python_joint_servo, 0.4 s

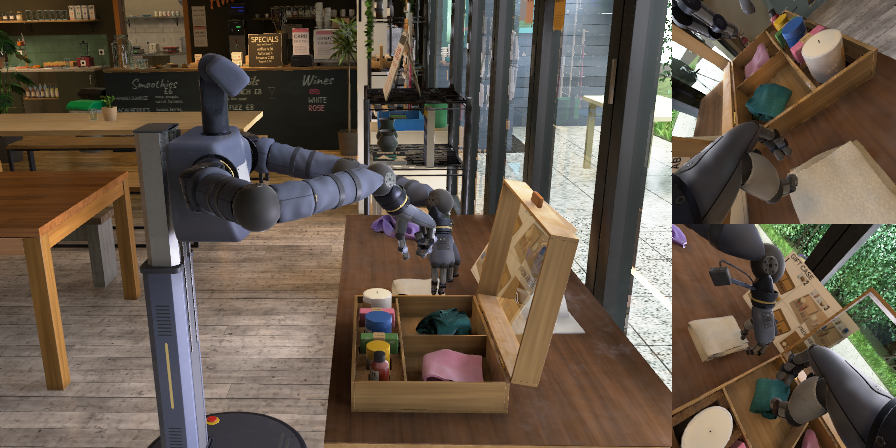R joints 101 62 -97 106 85 -55 17, 562 -238 204, 0 0 -100, 86 50 1, 26, tips 15 26 124, 24 67 126, 6 67 125, -10 40 66, -22 39 60. L joints 79 -7 -86 32 103 -65 -53, 631 -92 59, -1 14 -99, -7 99 14, 28, tips 15 -25 124, 24 -68 126, 7 -68 125, -10 -40 66, -22 -39 59. Torso joints 682. Base. Camera 472 -1739 743, -6 95 -30, 100 6 -2
right.servo_j([1.756, 1.074, -1.693, 1.848, 1.490, -0.956, 0.297])
right.gripper.move(0.026)
right.move_thumb(0.015, 0.026, 0.124)
right.move_index(0.024, 0.067, 0.126)
right.move_middle(0.006, 0.067, 0.125)
right.move_ring(-0.010, 0.040, 0.066)
right.move_little(-0.022, 0.039, 0.060)
left.servo_j([1.386, -0.125, -1.506, 0.555, 1.799, -1.133, -0.923])
left.gripper.move(0.028)
left.move_thumb(0.015, -0.025, 0.124)
left.move_index(0.024, -0.068, 0.126)
left.move_middle(0.007, -0.068, 0.125)
left.move_ring(-0.010, -0.040, 0.066)
left.move_little(-0.022, -0.039, 0.059)
torso.move(0.682)
base.move(0.000, 0.000, 0.000)

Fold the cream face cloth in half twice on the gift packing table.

right.move_little(-0.021, 0.039, 0.060)
left.servo_j([1.403, 0.011, -1.486, 0.773, 1.797, -1.135, -0.864])
left.gripper.move(0.045)
left.move_thumb(0.015, -0.016, 0.124)
left.move_index(0.024, -0.077, 0.126)
left.move_middle(0.007, -0.076, 0.125)
left.move_little(-0.021, -0.039, 0.059)
